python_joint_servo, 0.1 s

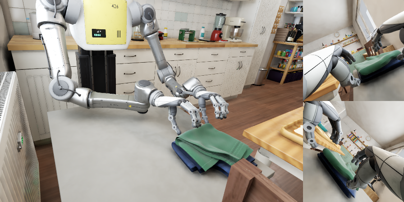R joints 31 8 -55 78 -50 -44 71, 694 98 74, 71 7 -70, 63 36 69, 63, tips 12 9 134, 25 88 135, 7 89 135, -11 90 131. L joints 6 24 -20 98 -14 -14 50, 683 237 71, 68 -30 -67, -69 3 -72, 60, tips 12 -12 134, 25 -89 136, 7 -89 135, -11 -89 131. Torso joints 668. Base. Camera 1077 -316 414, -76 50 -41, 52 85 7
right.servo_j([0.548, 0.131, -0.968, 1.368, -0.866, -0.763, 1.236])
right.gripper.move(0.063)
right.move_thumb(0.012, 0.009, 0.134)
right.move_index(0.025, 0.088, 0.135)
right.move_middle(0.007, 0.089, 0.135)
right.move_ring(-0.011, 0.090, 0.131)
left.servo_j([0.110, 0.423, -0.346, 1.710, -0.248, -0.237, 0.873])
left.gripper.move(0.060)
left.move_thumb(0.012, -0.012, 0.134)
left.move_index(0.025, -0.089, 0.136)
left.move_middle(0.007, -0.089, 0.135)
left.move_ring(-0.011, -0.089, 0.131)
torso.move(0.668)
base.move(0.000, 0.000, 0.000)

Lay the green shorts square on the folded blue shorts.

right.servo_j([0.533, 0.135, -0.972, 1.400, -0.863, -0.779, 1.217])
right.gripper.move(0.060)
right.move_thumb(0.012, 0.013, 0.134)
right.move_middle(0.006, 0.088, 0.136)
right.move_ring(-0.011, 0.089, 0.131)
left.servo_j([0.096, 0.436, -0.346, 1.733, -0.245, -0.243, 0.877])
left.move_thumb(0.012, -0.013, 0.134)
left.move_middle(0.006, -0.088, 0.135)
left.move_ring(-0.011, -0.089, 0.132)
